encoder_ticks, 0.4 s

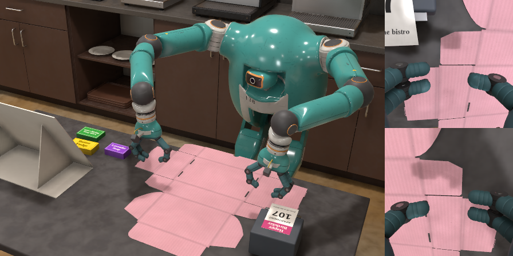R joints 110 51 -87 61 -73 78 -59, 643 -188 74, -1 12 -99, 2 -99 -12, 44, tips 0 -31 130, 12 30 131, -12 30 131. L joints 105 52 -75 62 -81 83 -57, 643 190 83, 1 -14 -99, 0 -99 14, 43, tips 0 31 129, 12 -29 131, -12 -29 131. Torso joints 402. Base. Camera 1756 504 910, -79 -39 -48, -45 89 1
3305,2629,1055,2741,1216,2932,1372,44,0,-31,130,12,30,131,-12,30,131,3244,2636,1196,2757,1125,2988,1403,43,0,31,129,12,-29,131,-12,-29,131,402,0,0,2048

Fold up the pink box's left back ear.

3255,2609,1048,2730,1197,2880,1371,44,0,-32,130,12,30,131,-12,30,131,3199,2606,1187,2734,1105,2939,1387,43,0,31,130,12,-29,131,-12,-29,131,402,0,0,2048
